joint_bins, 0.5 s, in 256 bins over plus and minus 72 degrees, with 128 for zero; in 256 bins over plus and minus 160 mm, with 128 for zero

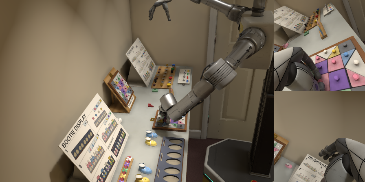R joints 103 43 -55 88 -110 98 -117, 625 -11 518, 5 0 -100, 100 0 5, 104, tips 9 -10 133, 25 112 135, 7 113 135, -11 113 131. L joints 44 84 -92 97 -21 24 73, 483 392 20, 2 -5 -100, -43 90 -5, 0, tips 18 -39 122, 19 -63 124, 7 -47 75, -11 -44 67. Torso joints 768. Camera 195 1583 880, 32 -82 -47, -94 -33 -6

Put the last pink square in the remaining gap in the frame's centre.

128 128 128 128 128 128 128 255 128 128 128 128 128 128 128 128 128 128 128 128 130 130 127 130 127 129 130 19 127 132 128 127 122 128 128 128 129 128 128 129 128
